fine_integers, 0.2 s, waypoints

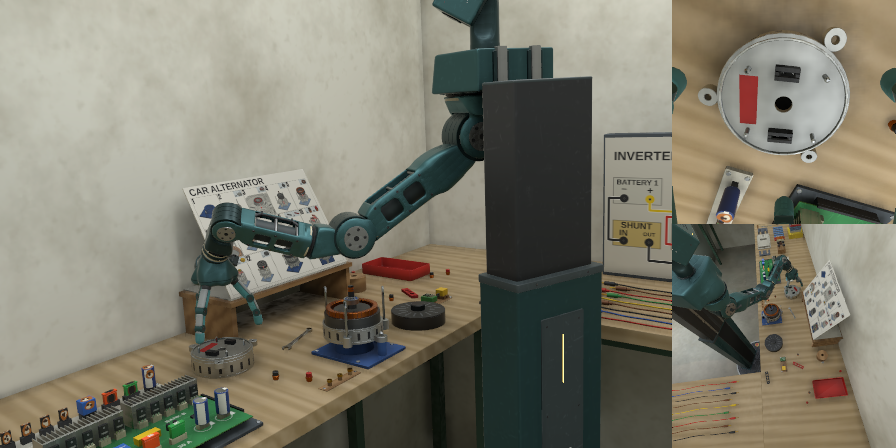R 295 539 99, 0 0 -100, -98 -22 0, 148, tips 0 -85 153, 73 42 152, -73 42 153. Base. Camera -1051 967 552, 86 -47 -18, -49 -87 -6
29450,53932,9885,-24488,19667,11,14780,0,-8473,15273,7261,4192,15220,-7337,4236,15271,0,0,0

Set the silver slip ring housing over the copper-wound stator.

29447,53953,9421,-24484,19664,14,14780,0,-8527,15246,7265,4206,15213,-7339,4213,15279,3,0,5
